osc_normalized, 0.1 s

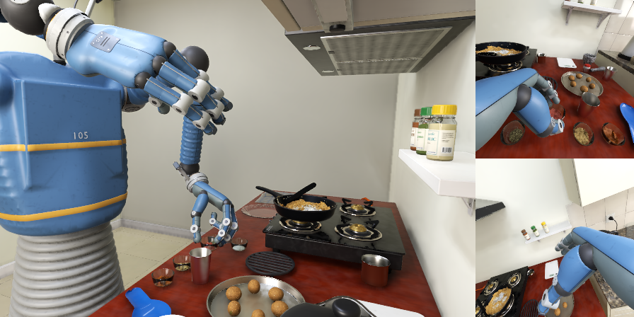R 774 -118 512, 9 77 -63, 99 -13 -2, 154, tips 26 -17 196, 37 167 199, 7 168 200, -22 168 194. L 570 199 82, 24 -55 -80, -92 -39 0, 52, tips 27 -34 198, 42 -110 199, 11 -116 200, -19 -66 94. Camera 1216 -583 486, -56 82 -13, 83 56 2

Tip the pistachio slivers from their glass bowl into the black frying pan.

[0.000, 0.000, 0.000, 0.000, 0.000, 0.000, -1.00, 0.000, 0.000, 0.000, 0.000, 0.000, 0.000, 0.000, 0.000, 0.000, 0.000, 0.000, 0.000, 0.014, 0.021, 0.078, 0.000, 0.000, 0.000, 0.51, 0.000, 0.000, 0.000, 0.000, 0.000, 0.000, 0.000, 0.000, 0.000, 0.000, -0.007, -0.009]
